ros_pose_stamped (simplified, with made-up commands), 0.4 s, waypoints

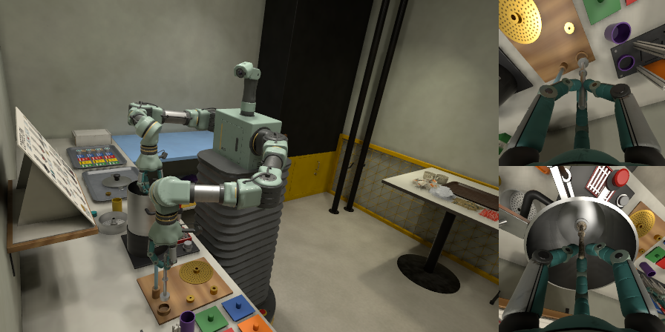R 479 6 1030, 0 0 -100, 5 100 0, 14, tips 0 -14 147, 13 7 147, -14 7 147. L 570 346 953, 0 0 -100, -2 100 0, 4, tips 0 11 145, 8 -4 146, -8 -5 146. Base. Camera 909 1035 1573, -63 -69 -35, -77 63 12
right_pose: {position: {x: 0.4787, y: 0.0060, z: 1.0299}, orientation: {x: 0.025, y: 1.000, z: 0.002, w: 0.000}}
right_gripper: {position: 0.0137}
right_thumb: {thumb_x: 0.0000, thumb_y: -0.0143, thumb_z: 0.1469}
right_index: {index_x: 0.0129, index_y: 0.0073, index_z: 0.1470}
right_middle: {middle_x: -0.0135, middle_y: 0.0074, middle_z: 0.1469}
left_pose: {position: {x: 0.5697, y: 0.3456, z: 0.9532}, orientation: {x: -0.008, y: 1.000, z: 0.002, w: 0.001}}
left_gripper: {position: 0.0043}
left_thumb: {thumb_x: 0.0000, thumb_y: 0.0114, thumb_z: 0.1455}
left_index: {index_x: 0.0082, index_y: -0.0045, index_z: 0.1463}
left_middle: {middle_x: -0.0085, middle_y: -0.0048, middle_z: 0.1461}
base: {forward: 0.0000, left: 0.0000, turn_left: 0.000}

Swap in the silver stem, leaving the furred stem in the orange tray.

right_pose: {position: {x: 0.4789, y: 0.0064, z: 1.0303}, orientation: {x: 0.032, y: 0.999, z: -0.001, w: 0.000}}
right_gripper: {position: 0.0000}
right_thumb: {thumb_x: 0.0000, thumb_y: -0.0071, thumb_z: 0.1456}
right_index: {index_x: 0.0058, index_y: 0.0034, index_z: 0.1453}
right_middle: {middle_x: -0.0057, middle_y: 0.0032, middle_z: 0.1453}
left_pose: {position: {x: 0.5697, y: 0.3448, z: 0.9536}, orientation: {x: -0.007, y: 1.000, z: -0.001, w: -0.002}}
left_gripper: {position: 0.0000}
left_thumb: {thumb_x: -0.0020, thumb_y: -0.0007, thumb_z: 0.1386}
left_index: {index_x: -0.0048, index_y: 0.0025, index_z: 0.1383}
left_middle: {middle_x: 0.0075, middle_y: 0.0052, middle_z: 0.1351}
base: {forward: 0.0003, left: 0.0002, turn_left: 0.000}
